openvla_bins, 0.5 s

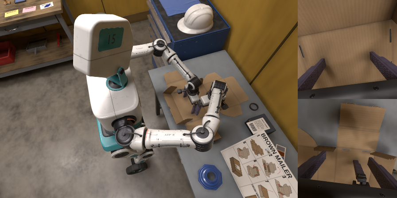R 355 69 1105, 5 49 87, -96 27 -9, 120. L 281 35 1263, 6 48 87, -29 -83 48, 127. Base. Camera 1928, -6 -49 -87

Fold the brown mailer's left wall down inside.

174 142 180 128 128 128 255 128 128 128 128 128 128 255 128 128 128
